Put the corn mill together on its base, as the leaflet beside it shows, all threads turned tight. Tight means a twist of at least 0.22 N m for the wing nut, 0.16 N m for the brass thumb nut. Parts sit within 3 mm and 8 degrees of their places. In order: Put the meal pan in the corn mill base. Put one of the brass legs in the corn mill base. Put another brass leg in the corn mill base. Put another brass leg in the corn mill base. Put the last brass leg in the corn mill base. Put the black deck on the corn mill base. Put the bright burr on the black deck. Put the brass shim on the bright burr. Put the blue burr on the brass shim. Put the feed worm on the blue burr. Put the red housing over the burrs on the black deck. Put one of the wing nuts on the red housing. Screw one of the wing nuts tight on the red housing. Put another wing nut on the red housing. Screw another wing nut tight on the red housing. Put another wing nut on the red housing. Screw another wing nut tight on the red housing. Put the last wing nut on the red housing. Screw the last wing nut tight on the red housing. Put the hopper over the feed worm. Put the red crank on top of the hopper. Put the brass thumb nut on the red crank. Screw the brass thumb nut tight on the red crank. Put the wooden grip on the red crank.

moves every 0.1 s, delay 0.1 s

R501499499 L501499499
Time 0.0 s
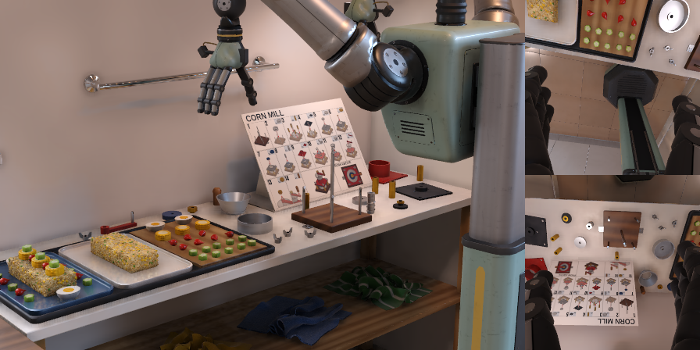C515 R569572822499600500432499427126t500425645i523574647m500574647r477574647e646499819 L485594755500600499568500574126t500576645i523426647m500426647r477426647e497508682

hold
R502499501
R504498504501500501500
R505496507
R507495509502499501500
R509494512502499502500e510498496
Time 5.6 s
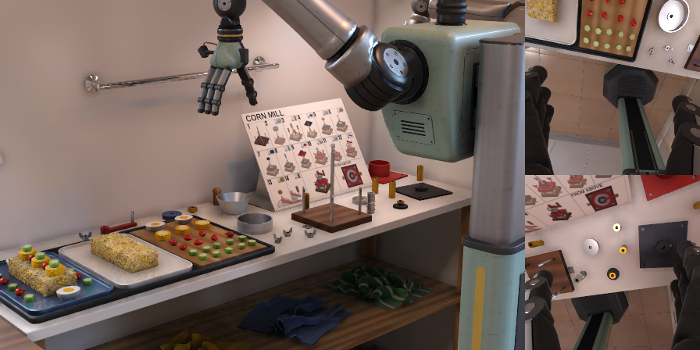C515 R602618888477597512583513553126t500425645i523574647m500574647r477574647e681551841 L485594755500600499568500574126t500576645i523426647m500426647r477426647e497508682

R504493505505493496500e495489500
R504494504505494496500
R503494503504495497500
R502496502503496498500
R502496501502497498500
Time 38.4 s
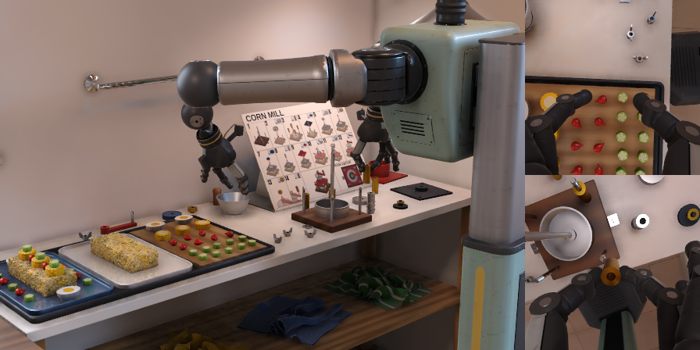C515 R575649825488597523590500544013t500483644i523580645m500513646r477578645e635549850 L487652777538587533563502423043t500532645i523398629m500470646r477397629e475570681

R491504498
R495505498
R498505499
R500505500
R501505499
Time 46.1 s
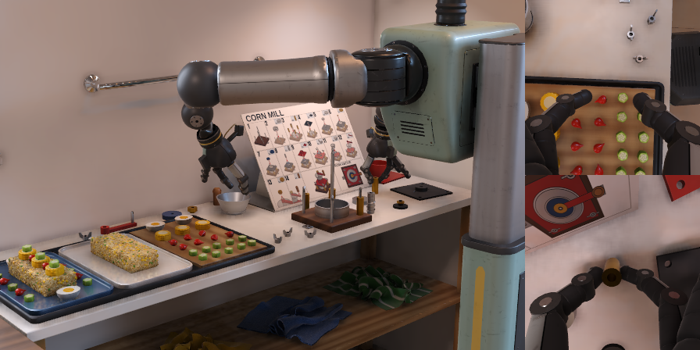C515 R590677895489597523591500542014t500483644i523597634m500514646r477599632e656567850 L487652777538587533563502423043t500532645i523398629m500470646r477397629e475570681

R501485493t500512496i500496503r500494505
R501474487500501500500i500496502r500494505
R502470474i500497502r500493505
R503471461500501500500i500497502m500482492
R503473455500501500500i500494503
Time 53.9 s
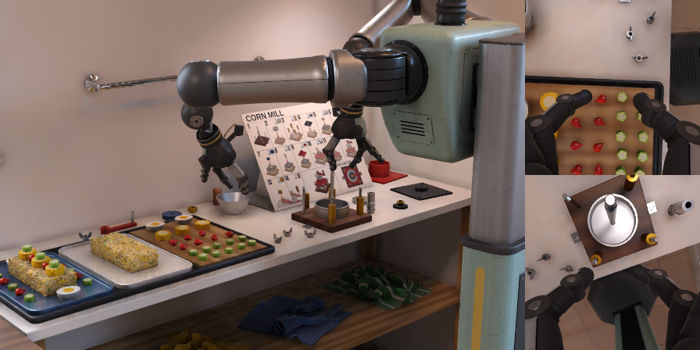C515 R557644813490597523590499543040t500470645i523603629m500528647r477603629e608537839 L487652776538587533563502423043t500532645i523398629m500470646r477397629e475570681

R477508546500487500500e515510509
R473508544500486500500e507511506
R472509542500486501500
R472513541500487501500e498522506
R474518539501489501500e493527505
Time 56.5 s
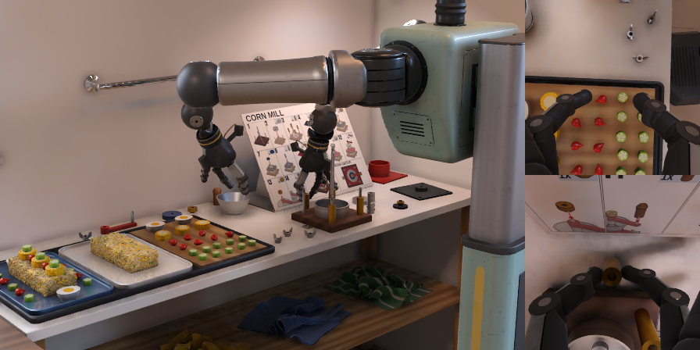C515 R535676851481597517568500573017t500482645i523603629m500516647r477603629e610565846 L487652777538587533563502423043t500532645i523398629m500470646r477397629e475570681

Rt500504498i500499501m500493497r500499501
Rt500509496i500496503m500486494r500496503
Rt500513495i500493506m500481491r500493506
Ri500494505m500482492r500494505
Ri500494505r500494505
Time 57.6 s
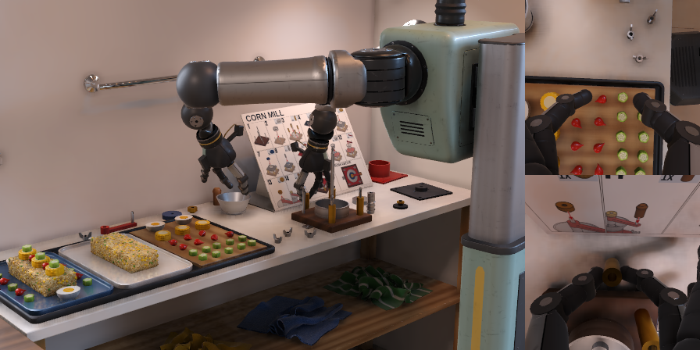C515 R535677851481597517568500573013t500483644i523589640m500514646r477589640e610565846 L487652777538587533563502423043t500532645i523398629m500470646r477397629e475570681

R501485500i500494503r500494503
R501471499
R501460499i500495502r500495502
R501452499
R501449498
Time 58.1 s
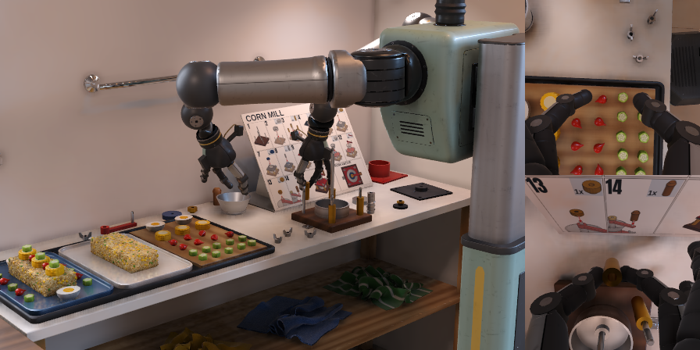C515 R535666851481597517568500573013t500483644i523581643m500514646r477581644e613559846 L487652777538587533563502423043t500532645i523398629m500470646r477397629e475570681

R502450495
R503452492500504500500
R504453488500509500500e500474494
R507461480500515499500e494477492
R509472471500521499500e488478489
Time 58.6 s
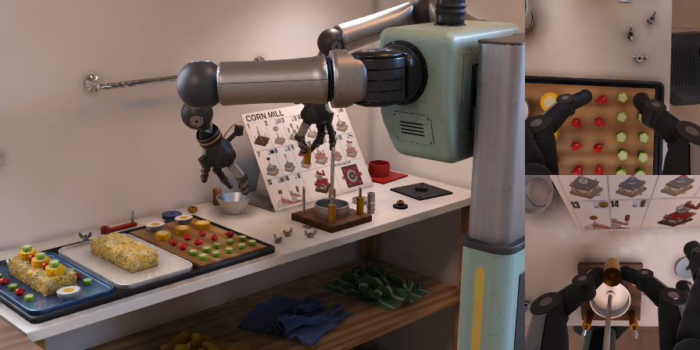C515 R536639848482597519573501568013t500483644i523579644m500514646r477579644e618544845 L487652777538587533563502423043t500532645i523398629m500470646r477397629e475570681

R508491466500523500500e481482487
R504506466501523500500e472493487
R496519470500523499500e462501484
R488526475500523500500e457506481
R482527482500520500500
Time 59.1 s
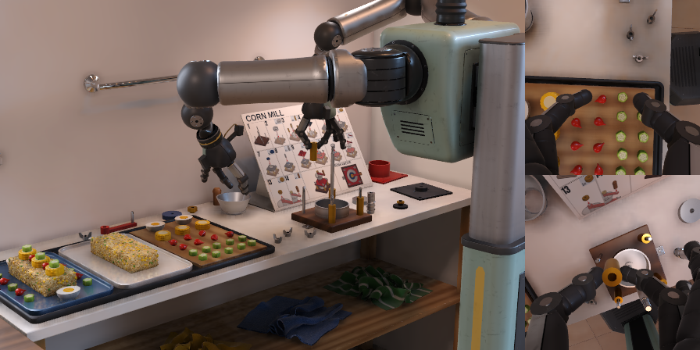C515 R538636831492597524595500533013t500483644i523579644m500514646r477579644e606537838 L487652777538587533563502423043t500532645i523398629m500470646r477397629e475570681

R481525488500516500500
R485518493500511500500
R491511497500506500500
R496505499
R499501500500501501500
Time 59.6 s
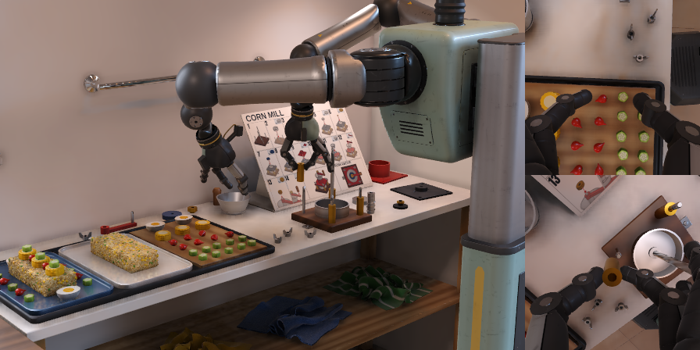C515 R529648825499597526600499506013t500483644i523579644m500514646r477579644e590544831 L487652777538587533563502423043t500532645i523398629m500470646r477397629e475570681

hold
R501499500
hold
hold
R507501503
R511502506500500499500
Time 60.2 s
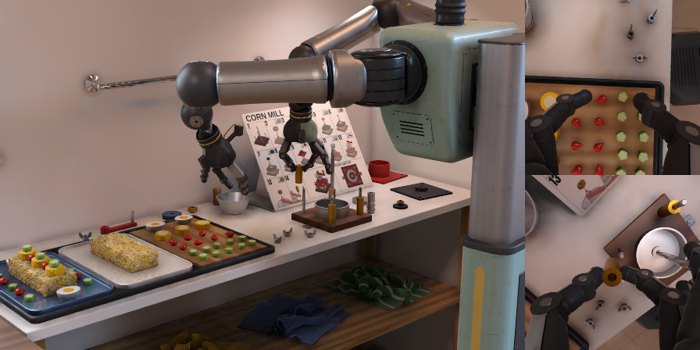C515 R528649825499597526600500506013t500483644i523579644m500514646r477579644e589545831 L487652777538587533563502423043t500532645i523398629m500470646r477397629e475570681

R510504506
R507505503
R504505501
R502505500
R501505500
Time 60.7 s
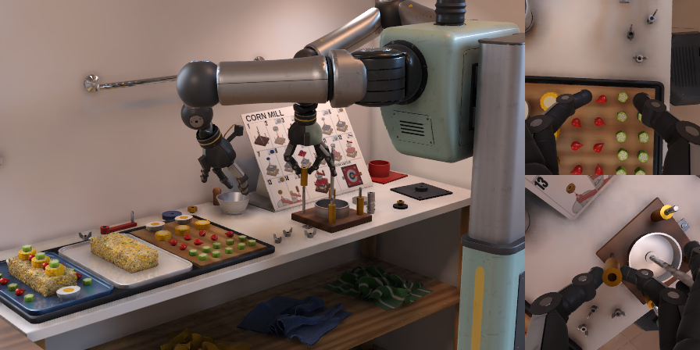C515 R532652827500597526600499506013t500483644i523579644m500514646r477579644e592546833 L487652777538587533563502423043t500532645i523398629m500470646r477397629e475570681

R501505500
hold
hold
hold
R501512500
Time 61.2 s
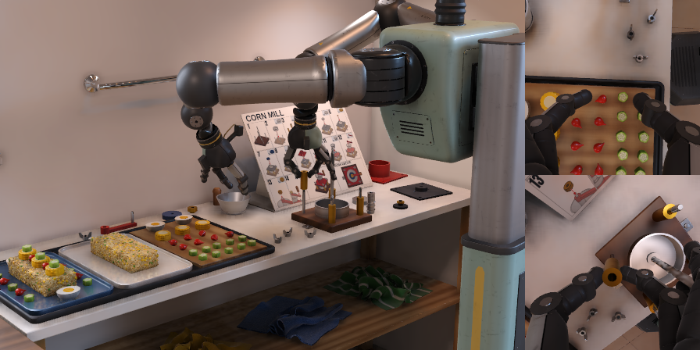C515 R532654828500597526600499505013t500483644i523579644m500514646r477579644e591548833 L487652777538587533563502423043t500532645i523398629m500470646r477397629e475570681

R501525500
R502532499
R501530500
R501525500
R502517500
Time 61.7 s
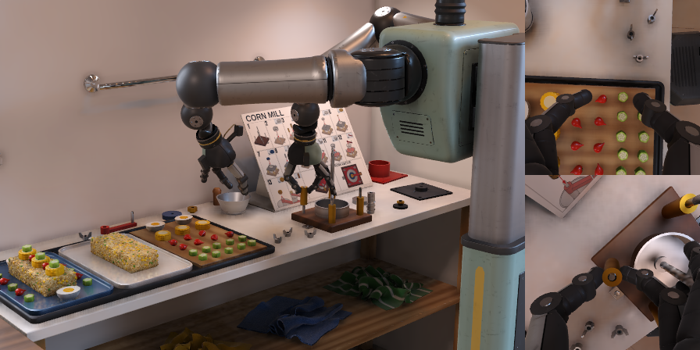C515 R532667828500597526600499505013t500483644i523579644m500514646r477579644e588556833 L487652777538587533563502423043t500532645i523398629m500470646r477397629e475570681

R502508499
R501501500
hold
hold
Rt500509497m500486495
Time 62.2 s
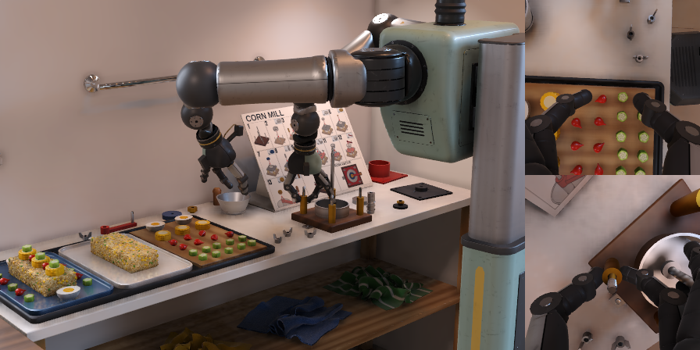C515 R532672828500597526600499505013t500483644i523579644m500514646r477579644e587559832 L487652777538587533563502423043t500532645i523398629m500470646r477397629e475570681

Rt500503499m500495498
Rt500499500m500501500
hold
Rt500499500
Rt500499500m500500499
Rt500497500m500503500
Rt500492500i500508496m500508500r500507496
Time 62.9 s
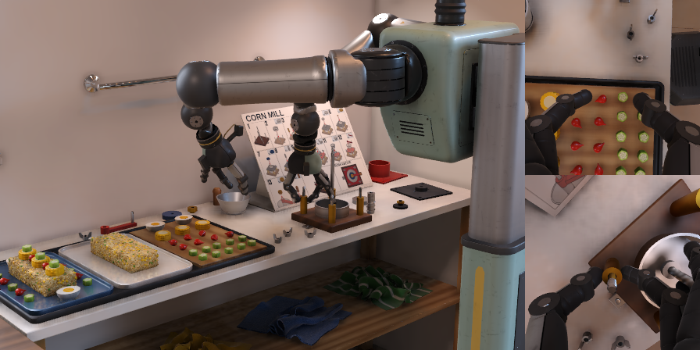C515 R532672828500597526600499505018t500481645i523579644m500516646r477579644e587559832 L487652777538587533563502423043t500532645i523398629m500470646r477397629e475570681

Rt500493500i500516491r500512493
Rt500496500i500516490m500505500r500518489
Rt500498500i500514490r500513492
Ri500509493r500509494
Ri500506495r500507495
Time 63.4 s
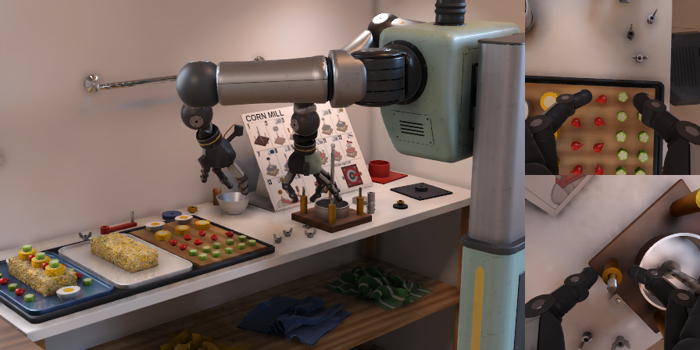C515 R532672828500597526600499505031t500475645i523597633m500524646r477596634e588559832 L487652777538587533563502423043t500532645i523398629m500470646r477397629e475570681

Ri500504497r500506496
R501496499
R501483499
R501468500499500500500r500501499e504478500
R501456500
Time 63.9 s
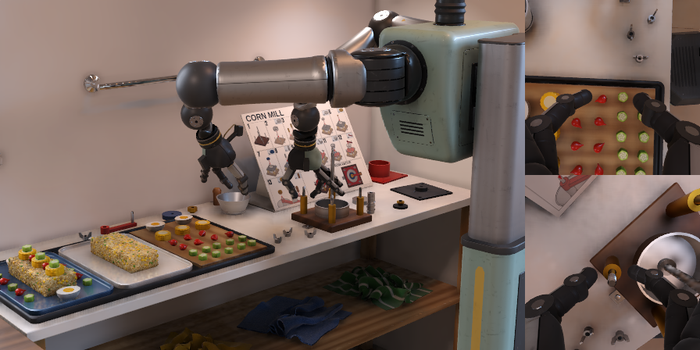C515 R532667827500597526600499505032t500474645i523602629m500524646r477601631e588557833 L487652777538587533563502423043t500532645i523398629m500470646r477397629e475570681

R502448500
R503445501500502500500r500502498
R505445501499504500500e510460493
R508446502498508500500e513457491
R513450504498511500500e516462492
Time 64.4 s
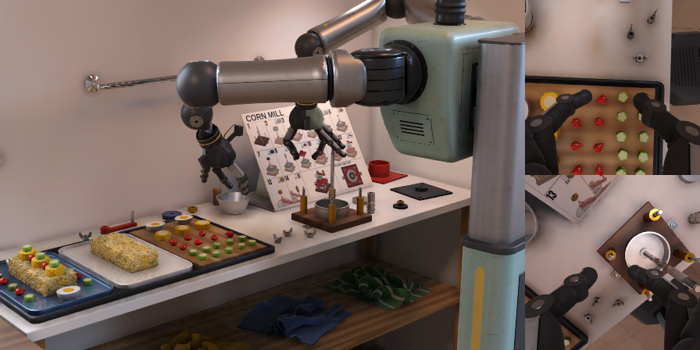C515 R533638828500597524600499501032t500474645i523602629m500524646r477601631e595538832 L487652777538587533563502423043t500532645i523398629m500470646r477397629e475570681

R526467509497513500500e524475502
R539487514496515500500e533492514
R545505520496516500500e536506521
R546515526496517501500e538513523
R544518530496518501500e539516522
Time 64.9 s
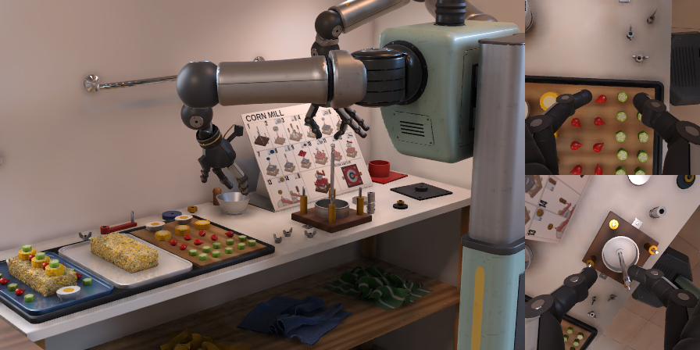C515 R553630837505599516596500471032t500474645i523602629m500524646r477601631e616529839 L487652777538587533563502423043t500532645i523398629m500470646r477397629e475570681

R542516531496518501500e539516518
R540515532496518502500e540516515
R540515533497518503500e542521514
R540514533497518502500e540521511
R541513534497518502500
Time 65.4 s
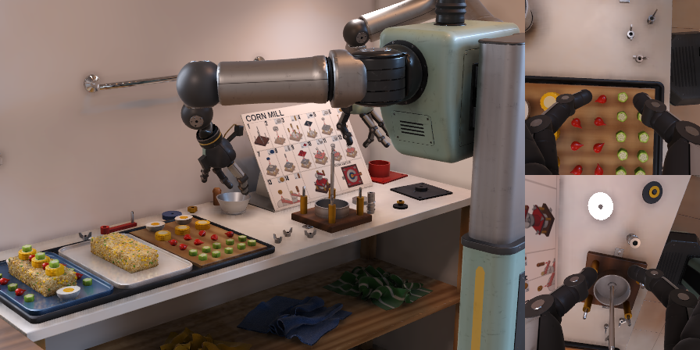C515 R573638853505600507582500442032t500474645i523602629m500524646r477601631e635537846 L487652777538587533563502423043t500532645i523398629m500470646r477397629e475570681

R540511535498516503500
R541511534498515503500
R541510533498514502500
R541509533498513502500
R542508533499510502500e527509496
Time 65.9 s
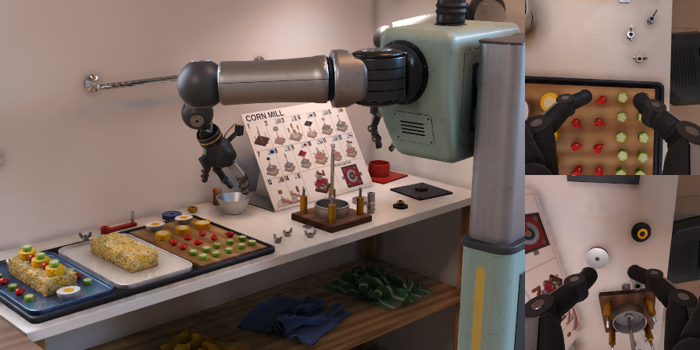C515 R595645873502600501561499421032t500474645i523602629m500524646r477601631e657547848 L487652777537587533563502423043t500532645i523398629m500470646r477397629e475570681

R542507532500507501500e524512496
R539505530e519514497
R537505527500501500500
R528503521
R520502514
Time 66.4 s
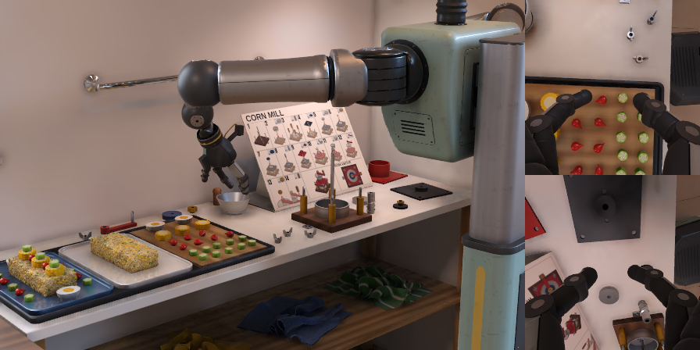C515 R617649890500600499554500416032t500474645i523602629m500524646r477601631e670554846 L487652777537587533563502423043t500532645i523398629m500470646r477397629e475570681

R510500506
R503498501
R500498499
hold
hold
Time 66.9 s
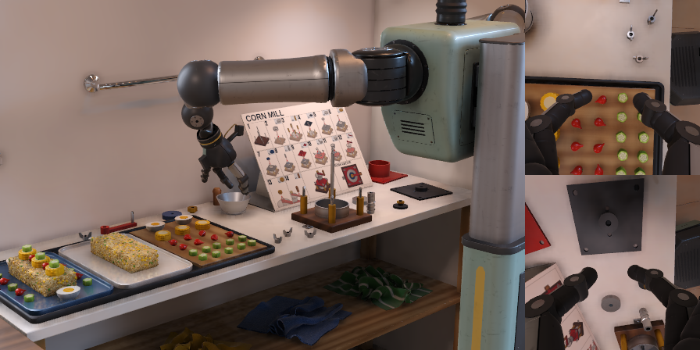C515 R621649893500600500554500416032t500474645i523602629m500524646r477601631e672555845 L487652777537587533563502423043t500532645i523398629m500470646r477397629e475570681

hold
R499498498
R498498497
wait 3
Rt500497501i500499501m500502501r500501499
Rt500486504i500493506m500514504r500494504
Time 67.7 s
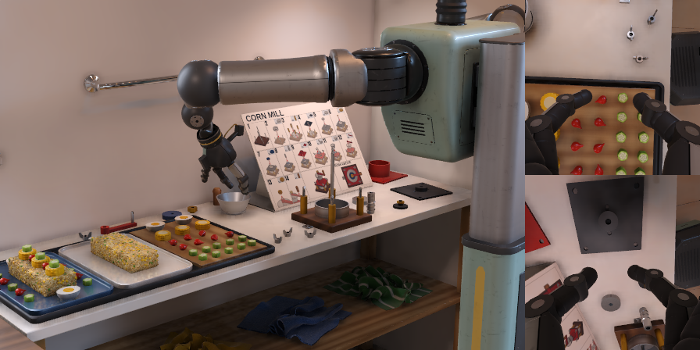C515 R620649893500600500554500416032t500474645i523602629m500524646r477601631e672555845 L487652777537587533563502423043t500532645i523398629m500470646r477397629e475570681

Rt500472505i500482512m500532504r500485510
Rt500460501i500477515m500538501r500478513
Rt500463497i500479511m500535496r500485508
Rm500522495r500493502
Rt500485496
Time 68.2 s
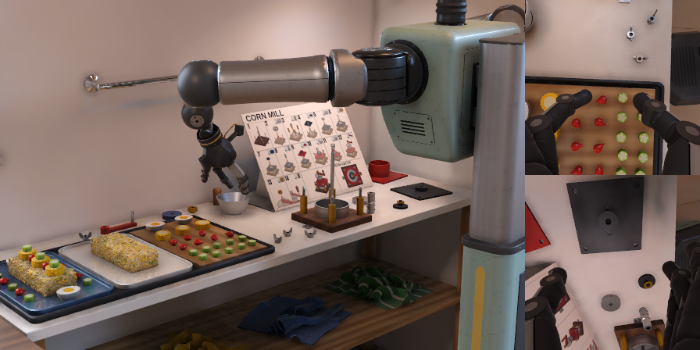C515 R620649893500600500554500416114t500435648i523578645m500567649r477575648e672555845 L487652777537587533563502423043t500532645i523398629m500470646r477397629e475570681

Rm500505499r500502498
Rr500499500
R501501499t500502499i500495500m500495500r500495500 L506500503501500499500
R503505500t500506499i500492500m500491500r500491500 L516502511502500498500
R504507501t500509500i500490501m500489500r500490500 L527504518503500496500
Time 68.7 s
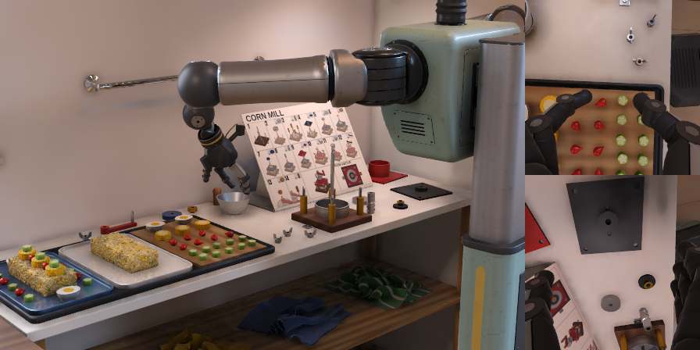C515 R620650893500600500554500416126t500427645i523571646m500571647r477572647e672555845 L489652778538586534564502423043t500532645i523398629m500470646r477397629e475570682

R503508502t500510500i500490500m500490500r500490500 L535506524505500494500
R503509502t500509500i500489500m500490500r500490500 L538507527506500493500e503516516
R504508501t500508500i500489500m500489500r500489500 L538506528507500492500e504517516
R504508501t500506500i500489500m500489500r500489500e498507502 L537506527508500491500e505520513
R504509501t500506500i500489500m500489500r500489500 L538507527509500491500e506523515
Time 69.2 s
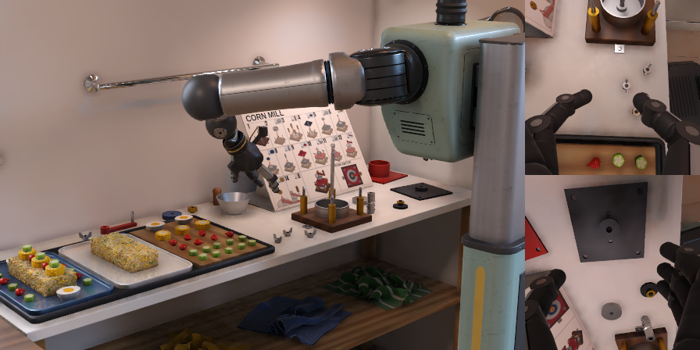C515 R622656895500600500554500416094t500441646i523553647m500552647r477554647e671557846 L511656795550575543564502423043t500532645i523398629m500470646r477397629e476580690

R503510501t500507499i500489500m500489500r500489500 L539507527509500491500
R503509502t500508499i500489500m500489500r500489500 L538506527508500491500
R504510502t500509499i500495500m500496500r500490500 L536506526507500492500
R504510502t500509500i500495500m500495500r500495500e496508502 L533505523506499494500
R504509501t500510500i500496500r500496500e496509502 L528505519504499495500
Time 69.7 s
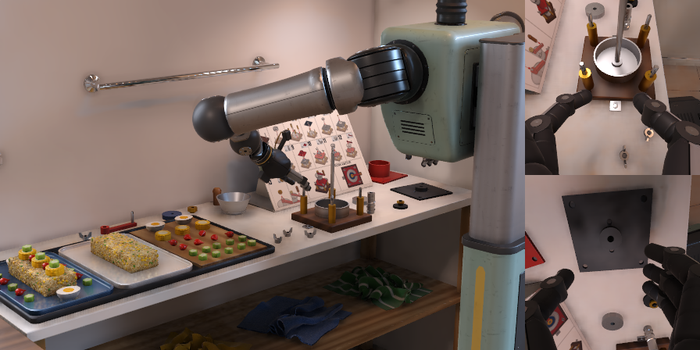C515 R624661896500600500554500416073t500450645i523541647m500541647r477540647e671559846 L529659809560562551564502423043t500532645i523398629m500470646r477397629e480591698

R503506500t500510500 L521503514503500497500
R502504500t500501500m500498500r500497500 L513501508
R502504500t500500499r500499500
R501503500t500502500
R501503500i500498500m500498500r500499500e498507502 L500499498
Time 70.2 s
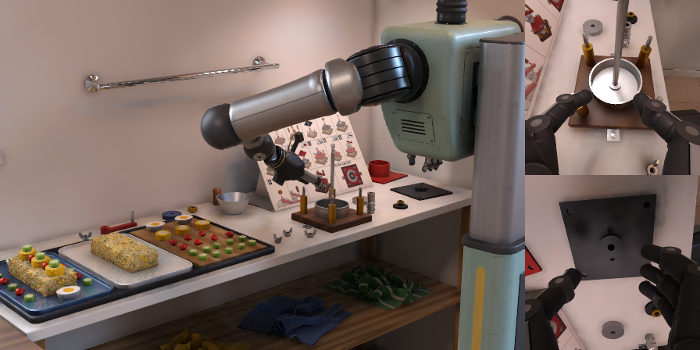C515 R626665897500600500554500416063t500457645i523538647m500537647r477537647e670562847 L537661815562558554564503423043t500532645i523398629m500470646r477397629e484596703

R501503500t500509499i500496499m500496499r500496499
Rt500502500i500499500m500500499r500500499
Rt500501500i500501500m500501500r500501500
hold
hold
hold
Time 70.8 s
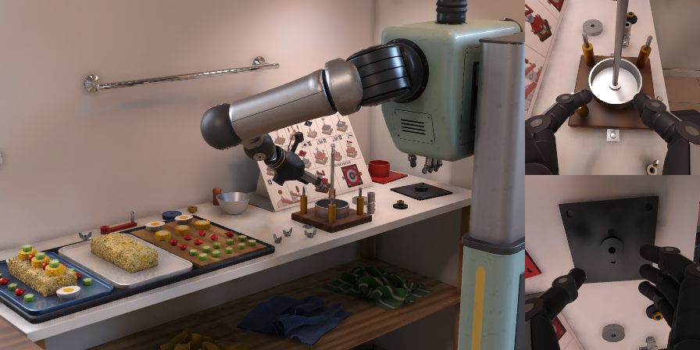C515 R626667898500600500554500416058t500461645i523537646m500537647r477537647e670564847 L538661815562558554564503423043t500532645i523398629m500470646r477397629e484596703

L500499499
hold
L499499499
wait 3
R501511499
R501524499
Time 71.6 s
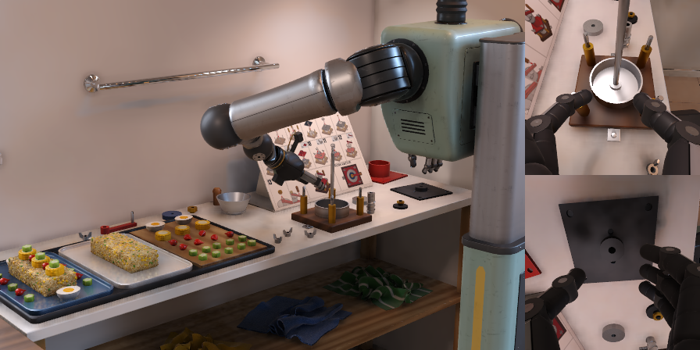C515 R626667898500600500554500416058t500461645i523537646m500537647r477537647e670564847 L537661815562558554564503423043t500532645i523398629m500470646r477397629e484596703

R501529498
R500526499
R501521498
R501514498
R501507498
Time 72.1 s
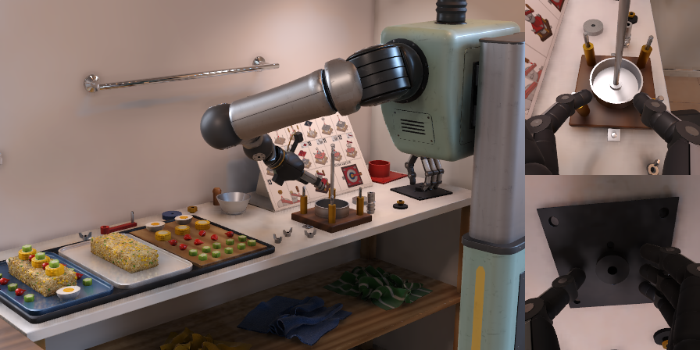C515 R626682898500600499554499416058t500461645i523537646m500537647r477537647e666569848 L537661815562558554564503423043t500532645i523398629m500470646r477397629e484596703

hold
hold
R500499499t500502500i500498500m500498500r500498500
Rt500505500i500495500m500495500r500495500
hold
Rt500505500i500495500m500495500r500495500
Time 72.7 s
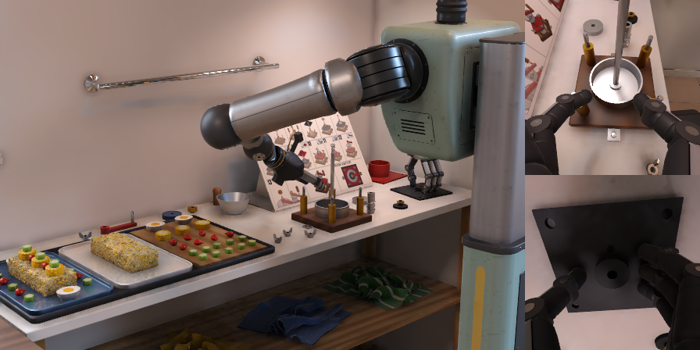C515 R626683898500600500554500416054t500463645i523534647m500535647r477534647e665570848 L537661815562558554564503423043t500532645i523398629m500470646r477397629e484596703

Rt500505500i500495500m500495500r500495500
Rt500505500i500495500m500495500r500495500
Rt500505500i500495500m500495500r500495500
Rt500505500i500495500m500495500r500495500
Rt500505500i500495500m500495500r500495500
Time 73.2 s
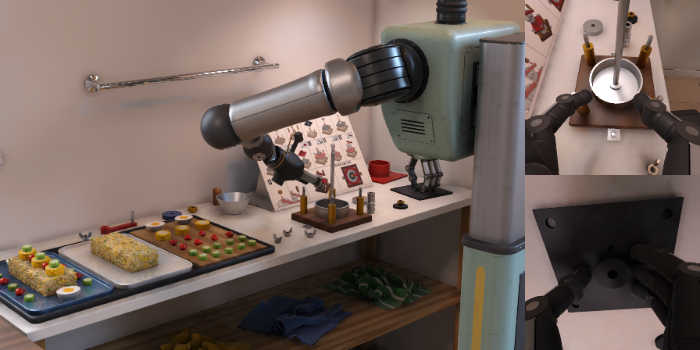C515 R626683898500600500554500416041t500469645i523527647m500528647r477527647e665570848 L537661815562558554564503423043t500532645i523398629m500470646r477397629e484596703

Rt500505500i500495500m500495500r500495500
Rt500505500i500495500m500499500r500495500
Rt500502500i500495500r500495500
Rt500499500i500495500r500495500
Rt500499500i500495500r500495500
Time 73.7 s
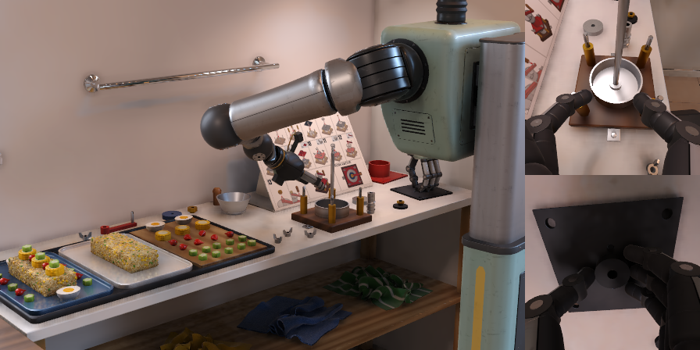C515 R626683898500600500554500416036t500472645i523520647m500526647r477520647e665570848 L537661815562558554564503423043t500532645i523398629m500470646r477397629e484596703

Ri500495500r500495500
Ri500495500r500495500
Ri500495500r500495500
Ri500495500r500495500
Ri500495500r500495500
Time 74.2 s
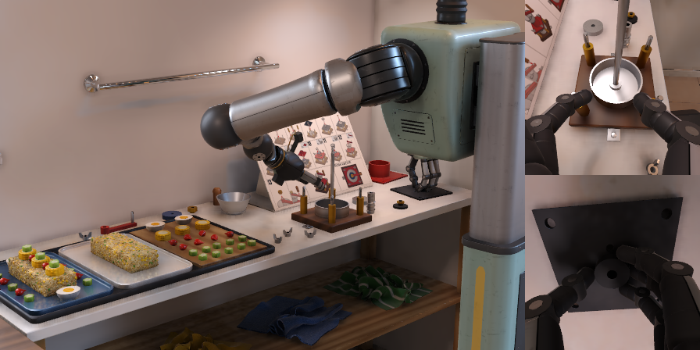C515 R626683898500600500554500416036t500472645i523513647m500526647r477513647e665570848 L537661815562558554564503423043t500532645i523398629m500470646r477397629e484596703

Ri500495500r500495500
Ri500495500r500494500
Ri500495500
R500500499t500513496i500494497m500493498r500494497
Rt500525491i500489494m500486496r500489494
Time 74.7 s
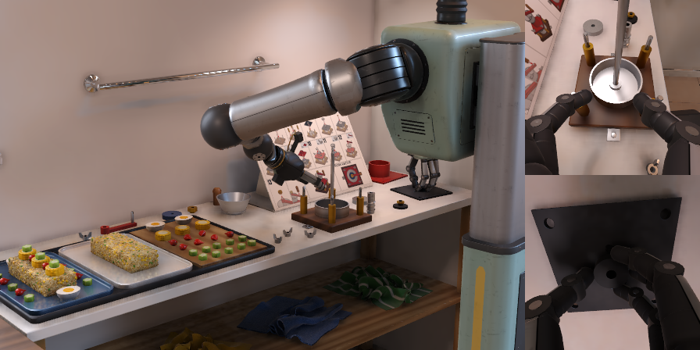C515 R626683898500600500554500416036t500471645i523507647m500525647r477506647e665570848 L537661815562558554564503423043t500532645i523398629m500470646r477397629e484596703

Rt500534485i500485491m500482494r500485491
Rt500531486m500481494
Rt500531486i500486493m500480494r500486493
hold
Rr500487494
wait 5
R500498498 L503500496
